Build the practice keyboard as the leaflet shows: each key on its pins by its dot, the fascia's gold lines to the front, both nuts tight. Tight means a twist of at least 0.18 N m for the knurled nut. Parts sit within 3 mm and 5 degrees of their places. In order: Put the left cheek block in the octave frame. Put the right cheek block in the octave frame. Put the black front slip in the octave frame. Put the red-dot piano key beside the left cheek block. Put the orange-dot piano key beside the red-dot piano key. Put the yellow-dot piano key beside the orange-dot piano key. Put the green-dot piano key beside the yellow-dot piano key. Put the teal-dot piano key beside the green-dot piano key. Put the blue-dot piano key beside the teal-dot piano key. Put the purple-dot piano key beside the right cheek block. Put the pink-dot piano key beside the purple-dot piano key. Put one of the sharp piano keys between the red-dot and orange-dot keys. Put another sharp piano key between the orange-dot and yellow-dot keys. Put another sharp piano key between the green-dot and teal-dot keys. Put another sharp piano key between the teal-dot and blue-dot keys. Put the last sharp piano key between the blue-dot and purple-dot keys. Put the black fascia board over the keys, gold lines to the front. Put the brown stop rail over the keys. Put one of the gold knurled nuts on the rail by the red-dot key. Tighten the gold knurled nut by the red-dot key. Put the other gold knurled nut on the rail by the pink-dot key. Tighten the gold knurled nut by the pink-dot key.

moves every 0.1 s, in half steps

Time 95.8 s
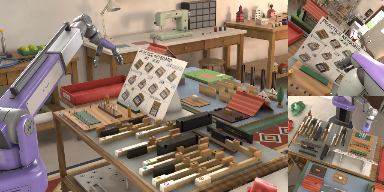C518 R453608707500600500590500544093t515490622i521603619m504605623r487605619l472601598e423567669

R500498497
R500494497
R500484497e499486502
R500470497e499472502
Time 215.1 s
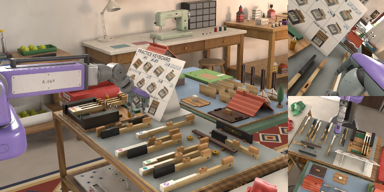C518 R491649647500600500584500554019t515521622i515574623m507536587r491531578l482532570e448596615

R572498394
R572498394
R572498394500502500500
R572498394
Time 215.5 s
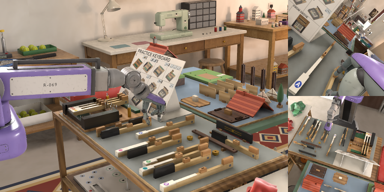C518 R506649624499600501584500554019t515521622i515574623m507536587r491531578l482532570e461596597

R571500395
R570500397
R569500399
R563506409
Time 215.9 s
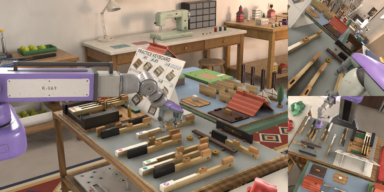C518 R520649605499600501584500554019t515521622i515574623m507536587r491531578l482532570e474596580

R554512420
R534524448
R518530471
R506522489
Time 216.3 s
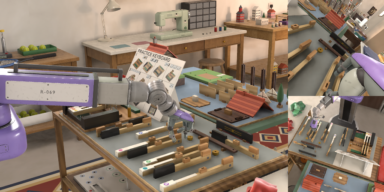C518 R528654593499600500585500553019t515521622i515574623m507536587r491531578l482532570e482600570

hold
hold
hold
hold
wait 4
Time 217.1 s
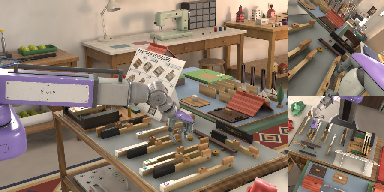C518 R528655593500600500585500553019t515521622i515574623m507536587r491531578l482532570e482601570

R497516500
R499534502
R500542500
R500538500
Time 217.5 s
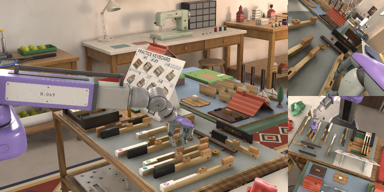C518 R528661593500600500585500553019t515521622i515574623m507536587r491531578l482532570e483606571

R498522499
R498508499
hold
Rt500501500i500495500
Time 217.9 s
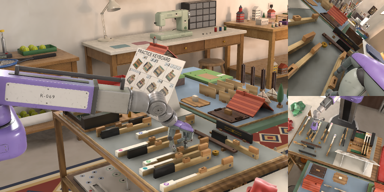C518 R528664593500600500585500553019t515521622i515574623m507536587r491531578l482532570e483608571

Rt500504500i500492499
Ri500492499
Rt500505500i501494500
Rt500505500i500503501
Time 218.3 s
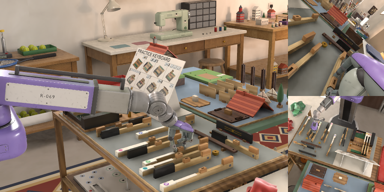C518 R528664593500600500585500553011t515525622i516566623m507536587r491531578l482532570e483609571

Rt500505500
Rt499505500
Rt500505500
Rt500505500
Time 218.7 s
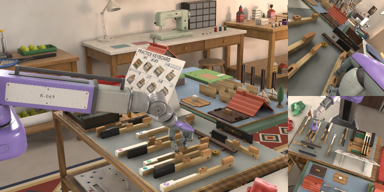C518 R528664593500600500585500553008t515530622i515570623m507536587r491531578l482532570e483609571

Rt500505500
Rt500503499i500494499
Rt500506497i501489498m500500498r500500498l500500499
Rt501510496i502484498m500498496r500499496l501499496
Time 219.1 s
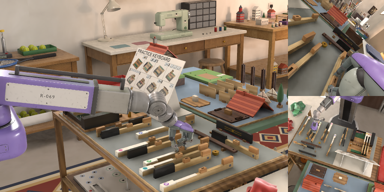C518 R528664593500600500585500553006t515531622i515568623m507536586r491531577l482532569e483609571

Rt501513496m500498496
Rt502513496i502488498m500498496r500499496l502500496
Rm500498496r500499496l502500496
R498494499m500498496r500499496l501500496
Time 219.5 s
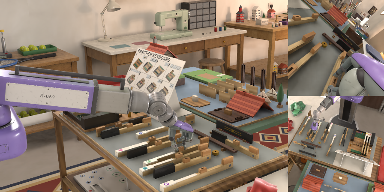C518 R528664593500600500585500553004t515530622i516566623m507534581r492530574l484531564e483609571

R498482499m500499496r500499496l501499496
R498466499m500499496r500499496l500499496
R498448499m500499496r500499496
R498440499m500499496r500499496l500500498
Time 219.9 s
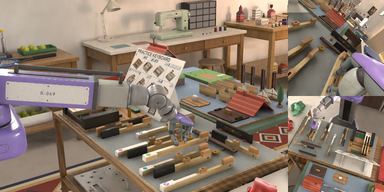C518 R528656593500600500585500553004t515530622i516566623m507532576r492528569l484530559e482603571

R500444500m500499496r500500496l500501498
R500456500
R498476499m500500497r500500497
hold
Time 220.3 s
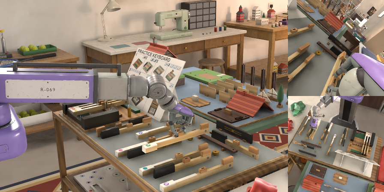C518 R528648593500600500585500553003t515530622i516566623m507531572r492528566l483531557e482596571

Rm500501498r500500497
hold
R500496500
R495482506
R485468519
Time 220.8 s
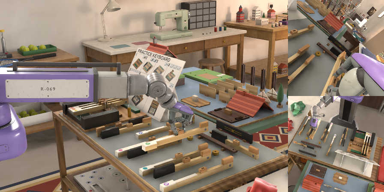C518 R528646594500600500585500553004t515530622i516566623m507532571r492528565l483531556e482595571

R467464545
R449468570
R437480588
R431490596500502497500
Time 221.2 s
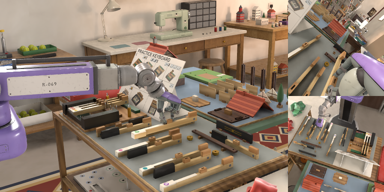C518 R517641610500600500585500553004t515530622i516566623m507532571r492528565l483531556e473590582

R427496600
R429498602
R430498600
R429498602
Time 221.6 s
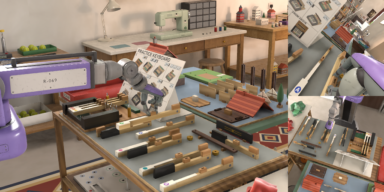C518 R501641632501600499585499552004t515530622i516566623m507532571r492528565l483531556e459590600

R427498600
R427498600500500500500
R428498599
R429498602
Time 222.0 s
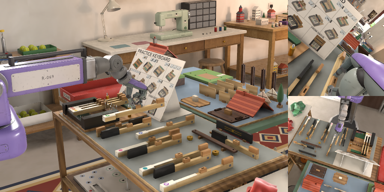C518 R486641654502600498585499552004t515530622i516566623m507532571r492528565l483531556e446590618

R430498600502500501500
R430498600
R428498599
R428496599500502500500
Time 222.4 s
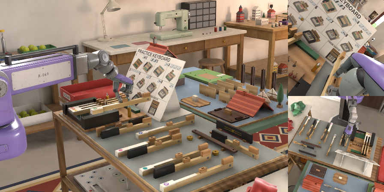C518 R470641676501600498586500552004t515530622i516566623m507532571r492528565l483531556e435590636

R430496600
R431498599
R431500596
R435502591
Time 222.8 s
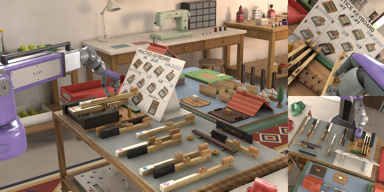C518 R455641698502600498586500551004t515530622i516566623m507532571r492528565l483531556e423590656

R443506580503500500500
R452512566
R469520542
R484526520
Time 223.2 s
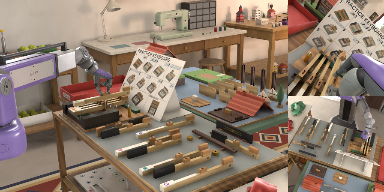C518 R447645710502600498586499550004t515530622i516566623m507532571r492528565l483531556e415592670

R495520503500500500500
R498506499
hold
hold
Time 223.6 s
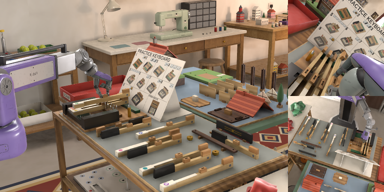C518 R446647711502600498586499551004t515530622i516566623m507532571r492528565l483531556e414595671

hold
hold
R501496496
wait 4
R500500497
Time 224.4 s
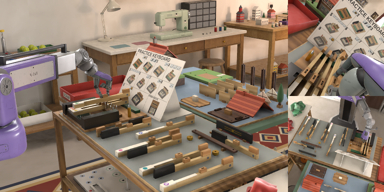C518 R446647710502600498586499551004t515530622i516566623m507532571r492528565l483531556e415595670

R500504497
R500506497
R501508498t503513495i501490498m500500499
R501508498500498500500
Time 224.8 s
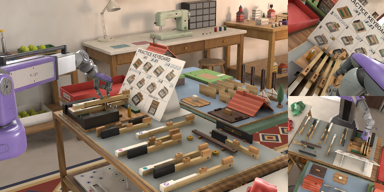C518 R446649710502600498586499551004t516530622i516566623m507532571r492528565l483531556e415596670

R500508497
R500508497500496500500
R500508497
R500508497500498500500
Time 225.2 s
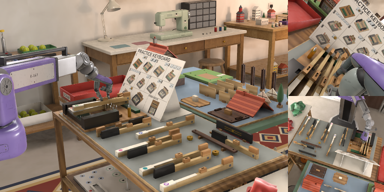C518 R446651710502600498585499553004t517530622i515566623m507532570r492528565l483531556e415598670

R500508497t500513496
R500508497
R501508498
R500510500
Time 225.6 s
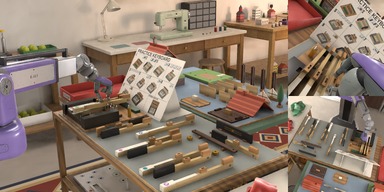C518 R446653710502600498585499553004t517530622i515566623m507532570r492528565l483531556e415600670

R498512499
R500514497
R501498498
Ri502486497
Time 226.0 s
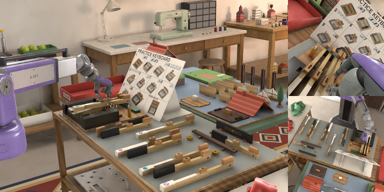C518 R446653710501600498585500553003t516531621i515567623m507532570r492528565l483531556e415600670

hold
hold
hold
hold
R500490497
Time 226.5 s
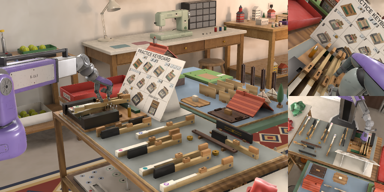C518 R446653710502600498585500553003t516531621i516567623m507532570r492528565l483531556e415600670

R500482497
R500484497
hold
hold
